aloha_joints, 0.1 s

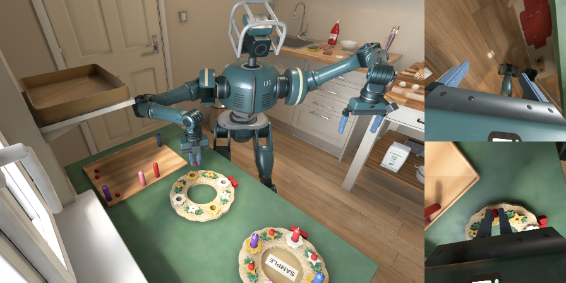R joints 81 63 -75 119 -90 98 39, 390 -263 69, 0 0 -100, -29 96 0, 16. L joints -21 126 34 101 124 -91 28, 408 349 236, 0 0 -100, 0 -100 0, 110. Torso joints 263. Base. Camera 1138 -190 705, -82 0 -58, 0 100 -1
[-0.374, 2.194, 0.587, 1.755, 2.159, -1.584, 0.487, 1.00, 1.408, 1.098, -1.313, 2.080, -1.579, 1.711, 0.678, 0.15, 0.263, 0.000, 0.000, 0.000]

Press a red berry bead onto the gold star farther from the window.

[-0.372, 2.195, 0.588, 1.754, 2.161, -1.586, 0.487, 1.00, 1.418, 0.943, -1.320, 2.009, -1.598, 1.724, 0.758, 0.00, 0.263, 0.000, 0.000, 0.000]
